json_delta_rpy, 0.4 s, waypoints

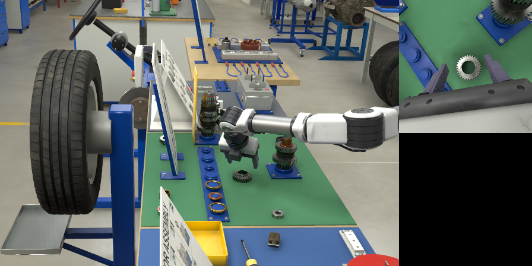R 761 -135 59, -26 -51 -82, -89 45 0, 74. Base. Camera 1024 1284 748, -8 -92 -38, -100 7 4

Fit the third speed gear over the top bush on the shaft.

{"arm": {"position": {"x": -0.9, "y": 1.7, "z": -40.9}}}
